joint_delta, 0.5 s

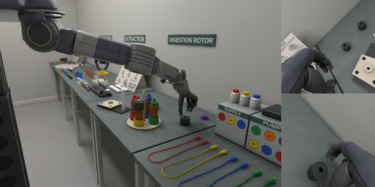R joints 22 74 -102 40 82 -33 10, 708 -181 858, -1 0 -100, 97 24 0, 60, tips 15 9 124, 24 84 125, 6 84 125, -10 40 66, -21 39 60. L joints 91 92 -94 106 85 -49 9, 453 379 1032, 0 0 -100, -99 15 0, 23, tips 15 -28 124, 24 -66 125, 6 -66 125, -10 -40 66, -22 -39 60. Torso joints 632. Base. Camera 26 -891 1245, 48 83 -29, 87 -50 -1

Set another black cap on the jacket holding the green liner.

R489482513469513511460500t500501500i500499500r500500500l500500500 L500500500500500500500499t500500500i500501500m500500500r500500500l500500500 B500500500
